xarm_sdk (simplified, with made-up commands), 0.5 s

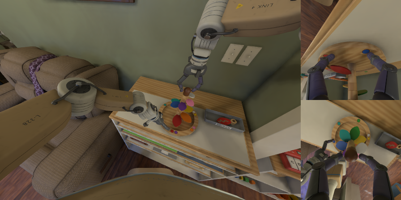R 472 -190 283, 0 0 -100, -1 -100 0, 41, tips 0 -29 146, 0 28 146. L 417 -88 49, 23 -45 -86, 89 46 -1, 85, tips 0 51 146, 0 -51 147. Base. Head 0 49. Camera 95 -1 633, 66 0 -75, 0 -100 0
right.set_servo_cartesian([471.8, -190.4, 283.2, 180.0, 0.1, -0.6])
right.set_gripper_position(277)
right.move_thumb(0.0, -29.2, 146.0)
right.move_index(0.0, 28.4, 146.4)
left.set_servo_cartesian([417.1, -87.8, 49.4, -179.6, 30.4, 117.9])
left.set_gripper_position(573)
left.move_thumb(0.0, 50.9, 146.3)
left.move_index(0.0, -50.7, 146.8)
base.move(0.0, 0.0, 0.0)
head.move(0.1, 48.6)

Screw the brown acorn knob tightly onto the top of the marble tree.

right.set_servo_cartesian([472.2, -190.5, 283.2, 180.0, 0.2, 49.2])
right.set_gripper_position(205)
right.move_thumb(0.0, -23.3, 146.0)
right.move_index(0.0, 23.4, 146.4)
left.set_servo_cartesian([416.8, -87.7, 45.8, -179.9, 30.2, 117.7])
left.set_gripper_position(557)
left.move_thumb(0.0, 49.8, 145.5)
left.move_index(0.0, -49.8, 146.8)
base.move(0.0, -0.1, 0.0)
